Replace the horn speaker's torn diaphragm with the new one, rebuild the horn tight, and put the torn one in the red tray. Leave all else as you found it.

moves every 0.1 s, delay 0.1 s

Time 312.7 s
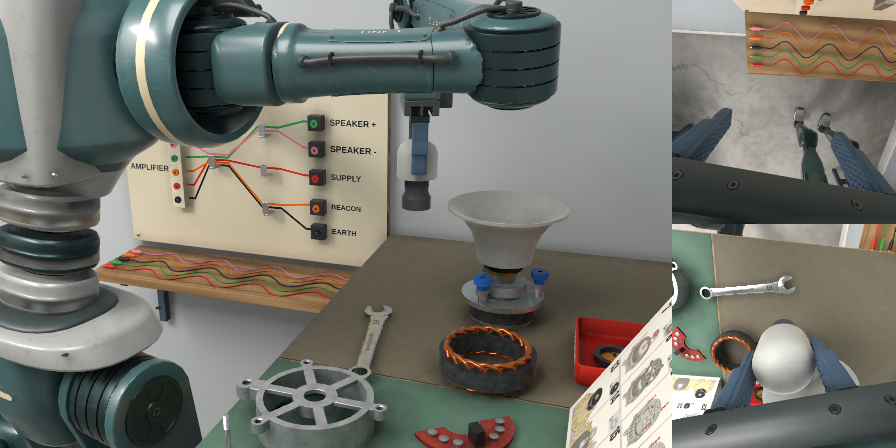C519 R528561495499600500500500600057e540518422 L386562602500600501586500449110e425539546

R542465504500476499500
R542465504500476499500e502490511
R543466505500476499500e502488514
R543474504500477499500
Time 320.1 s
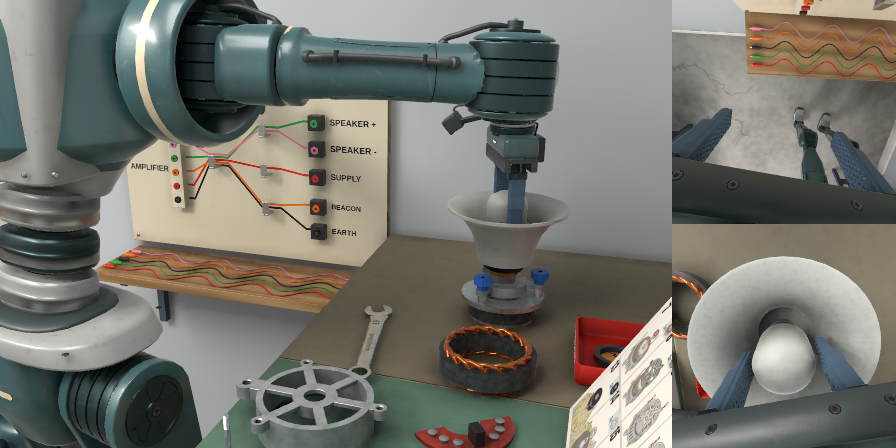C519 R560583498500600501486500599066e541523425 L386562602500600501586500449110e425539546

R500500500500444500488
R500500500500486500500
R500500500500532500500
R500500499500558500500
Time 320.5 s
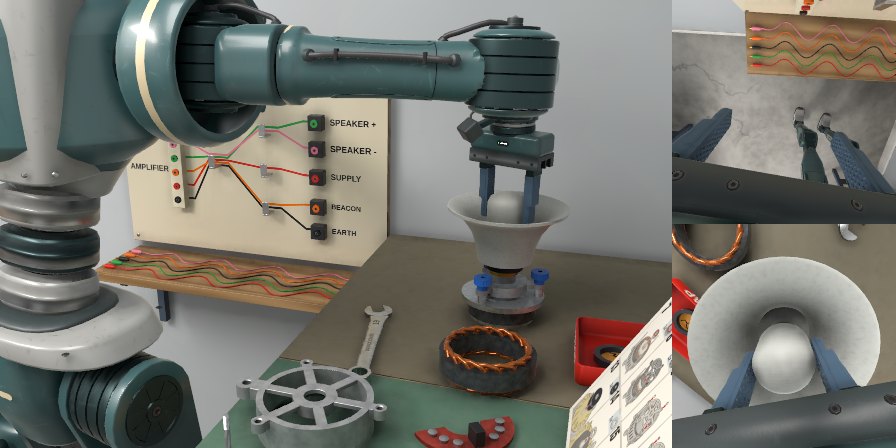C519 R560583498500600500430500571057e541522426 L385562602500600501586500449110e425539546

R500500499500564500500
R500500500500564500496
R500500500500564500500
R500500500501564500500e501497501
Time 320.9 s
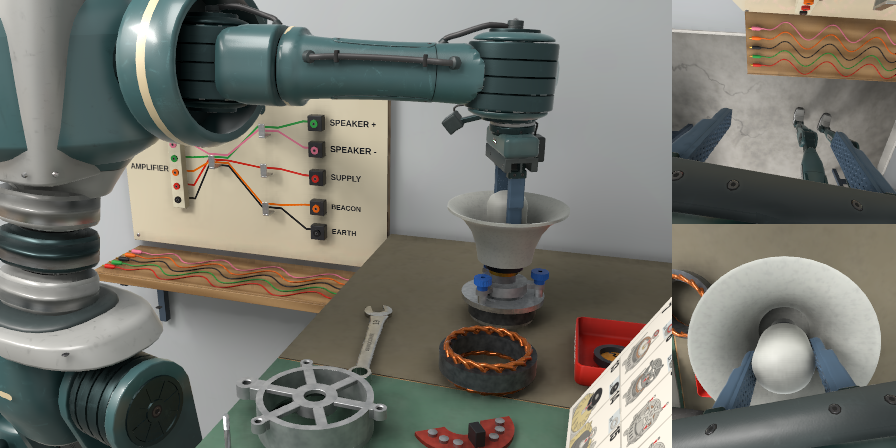C519 R560583498500600500507500600057e541523426 L386562602500600501586500449110e425539546

R500500500501564500500
R500500500501563500500
R500500500501562500500
R500500500501562500500
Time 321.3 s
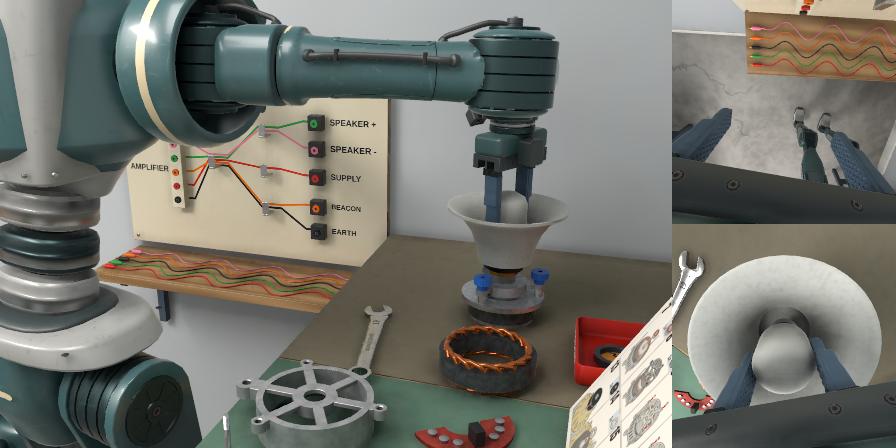C519 R560583498500600500583500556057e541522426 L386562602500600501586500449110e425539546

R500500500501564500500
R500500500501563500500
R501500500501564500500e500499499
R501500500500563500500
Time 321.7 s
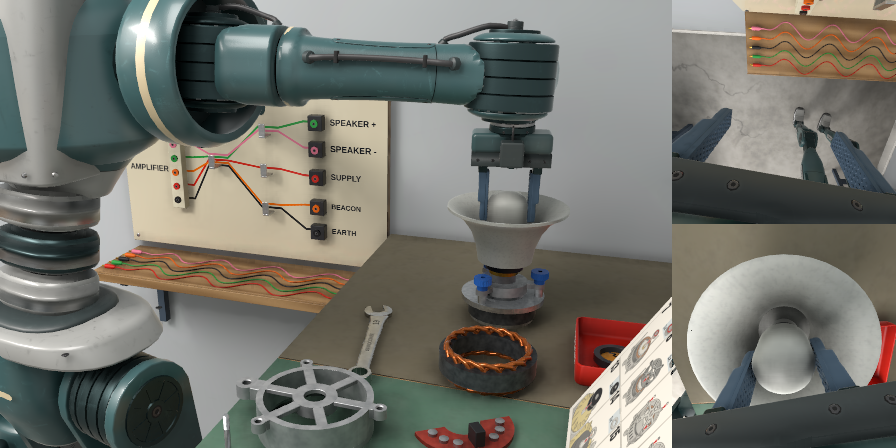C519 R560583498500600500595500470057e541523426 L386562602500600501586500449110e425539546

R501500500500563500500
R501500500500564500500
R501500500500564500500
R501500500500563499500e500498499
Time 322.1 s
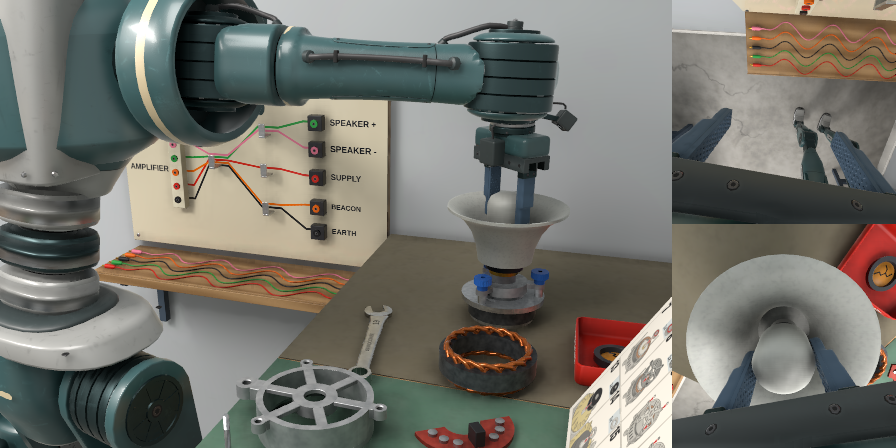C519 R560583498499600500536500407057e541523426 L385562602500600501586500449110e425539546

R501500500500563500500
R501500500501563500500
R501500500500563500500
R501500500500564500500
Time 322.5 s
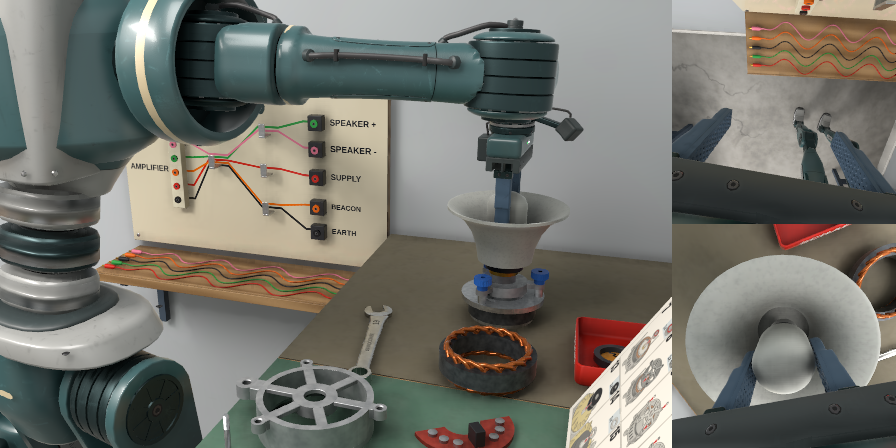C519 R560583498500600500450500413057e541523426 L385562602500600501586500449110e425539546

R501500499501559500500e500499498
R501500499500538500500
hold
hold
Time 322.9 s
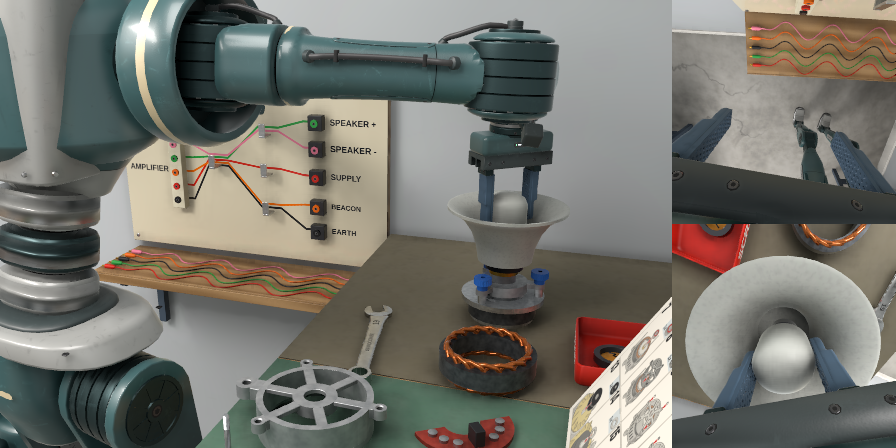C519 R560583498500600500404500473057e541523426 L385562602500600501586500449110e425539546

R501500499500500499500
hold
hold
R501500499500475500510
R501500499500450499509
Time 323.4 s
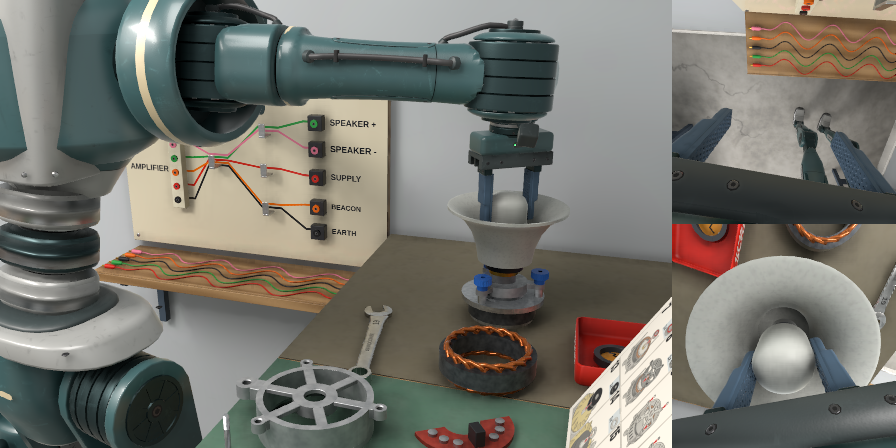C519 R560583498500600500404500474057e541523426 L385562602500600501586500449110e425539546

R500500499500437499500
R499500500500437499500
R500500501500437500500e501497502
R500500500500437500500
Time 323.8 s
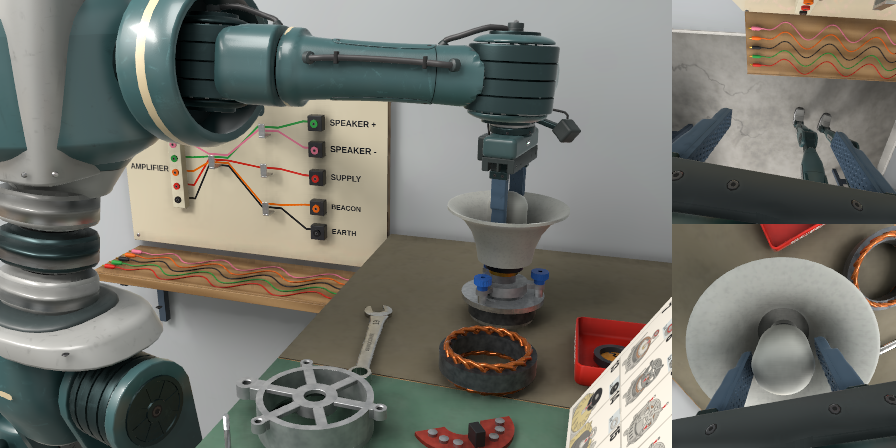C519 R560583498500600500458500409066e541523425 L386562602500600501586500449110e425539546

R500500500500437500500
R500501500500437500500
R500500500500436499500
R500500500500437499500
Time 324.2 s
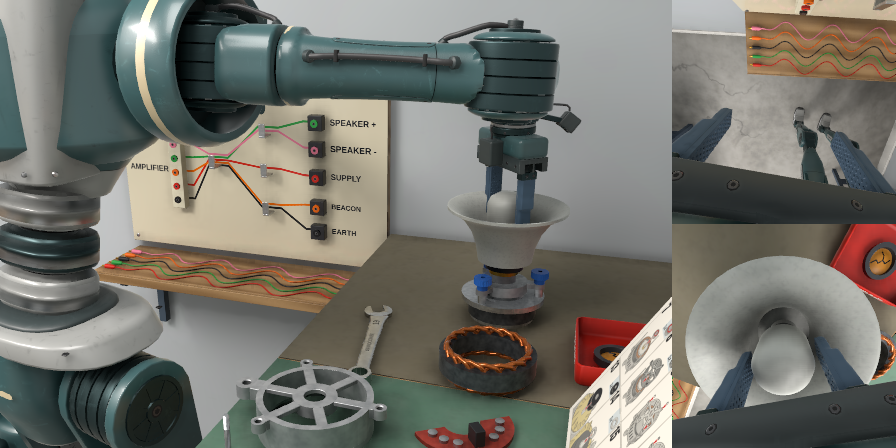C519 R560584498500600500545500411066e541522426 L385562602500600501586500449110e425539546

R500500500500437500500
R500500500499438500500e501497502
R500500500499437500500
R500500501500437500500
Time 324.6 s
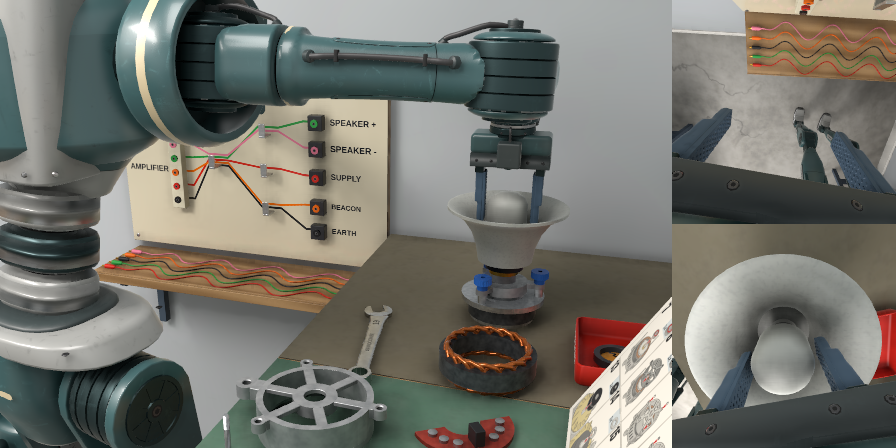C519 R560584498500600500598500480066e541522426 L386562602500600501586500449110e425539546

R500500500500437500500
R500500500500437500500
R500500500500436500500
R500500500500436500500
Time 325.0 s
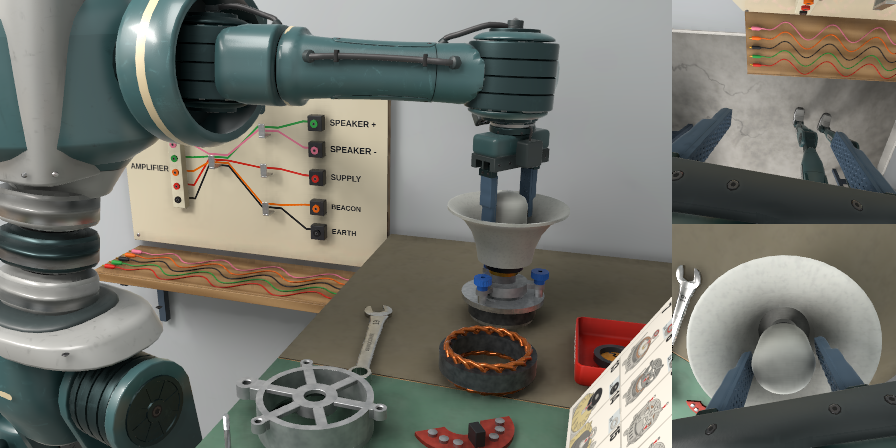C519 R560584498500600500577500564066e541522426 L386562602500600501586500449110e425539546

R500500500500436500500e500498499
R500500500500437500500
R500500500500438500500
R500500500500437500500
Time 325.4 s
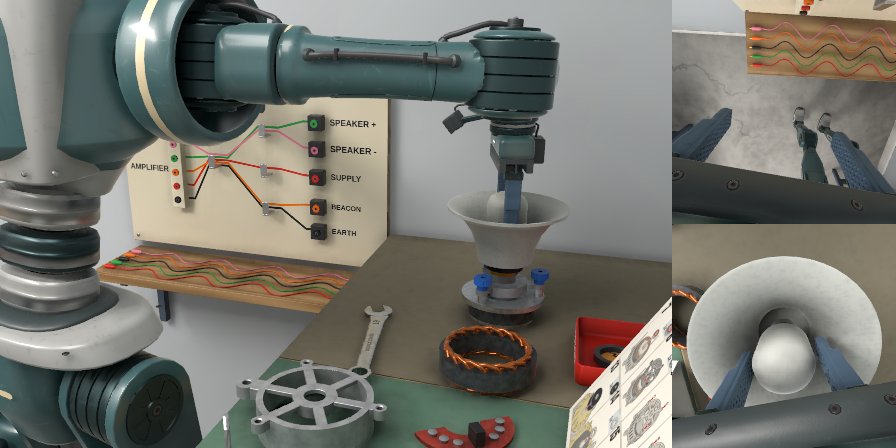C519 R560584498500600500497500600066e541522426 L385562602500600501586500449110e425539546

R500500500500437499500
R500500500500445499488
R500500500500486500500
R500500500500532500500e501496501
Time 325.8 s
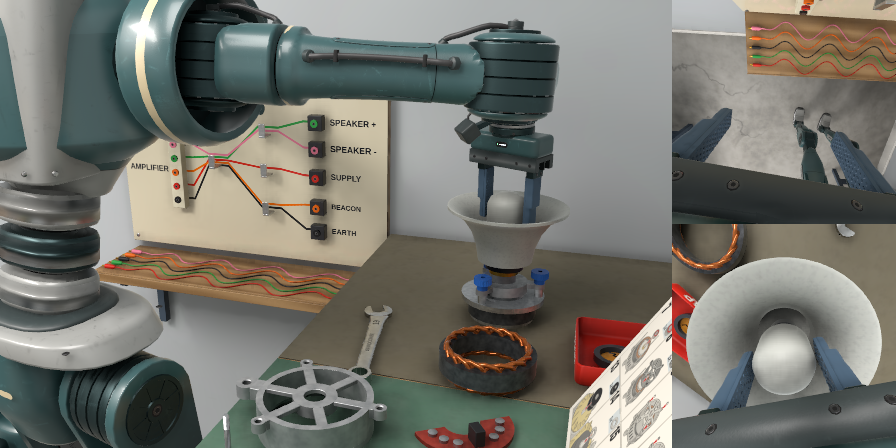C519 R560584498500600501427500568059e541523425 L385562602500600501586500449110e425539546

R501500500500558500500
R501500500500564501500
R501500500500564501496
R501500500500563500500
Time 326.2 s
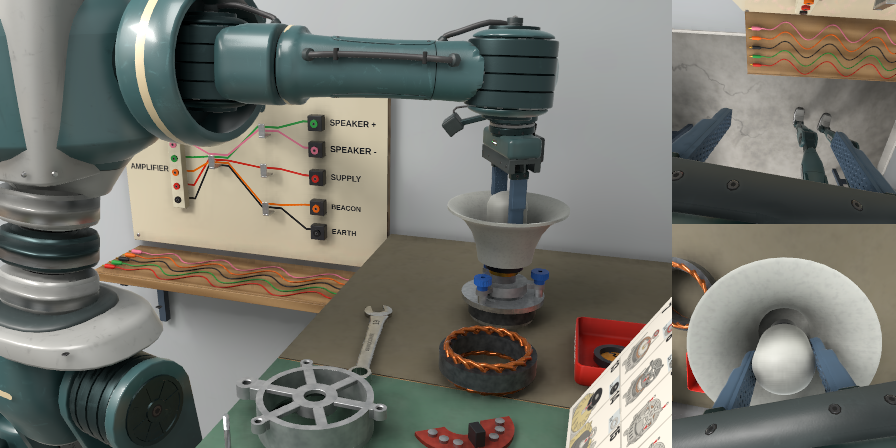C519 R560584498500600500497500600057e541522426 L385562602500600501586500449110e425539546

R501500500500563500500
R501500500501562500500
R501500500501563500500
R501500500501563500500e500498498
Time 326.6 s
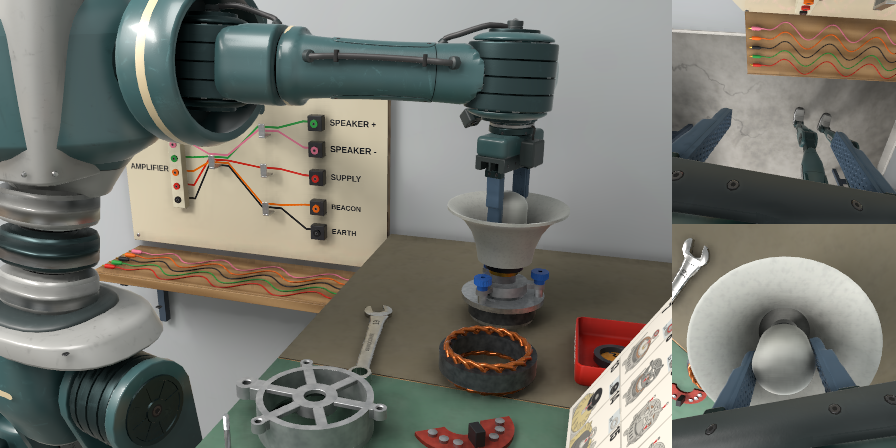C519 R560584498500600500576500565057e541523426 L385562602500600501586500449110e425539546

R501500500501563500500
R501500500501564500500
R500500500501563500500
R500500500501562500500
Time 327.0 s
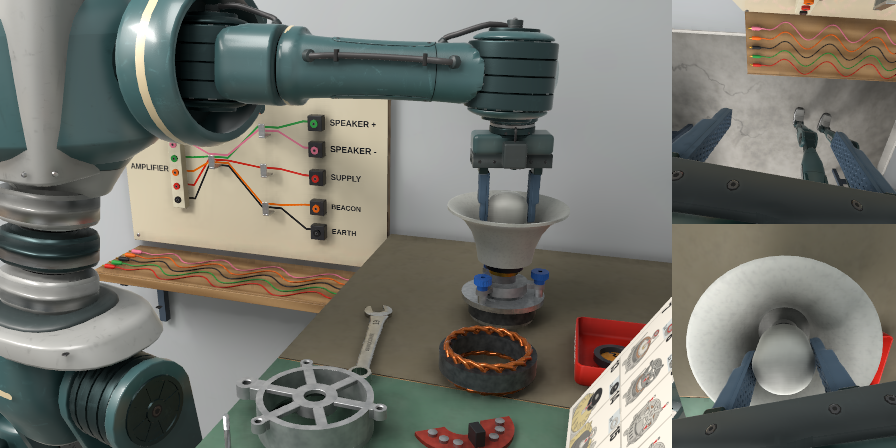C519 R560584498500600500598500480057e541522426 L385562602500600501586500449110e425539546

R500500499500563500500
R500500499500564500500e500499499
R500500500500564500500
R500500500500563500500
